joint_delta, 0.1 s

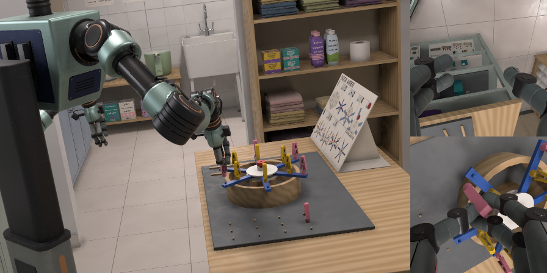R joints -29 57 130 39 -65 8, 374 -335 179, 37 9 -93, 82 44 37, 0, tips 0 -7 144, 12 12 147, -12 -4 141. L joints -7 14 123 14 -101 -137, 418 278 175, 25 0 -97, 79 58 20, 54, tips 0 36 145, 12 -35 147, -12 -35 146. Torso joints 937. Base. Camera -915 -1379 789, 72 62 -30, 62 -78 -12

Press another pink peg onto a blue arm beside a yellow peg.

R555390483471437374500t500526484i500469483m500489493 L501500499500500500501t500500500i500500500m500500500 B500500500
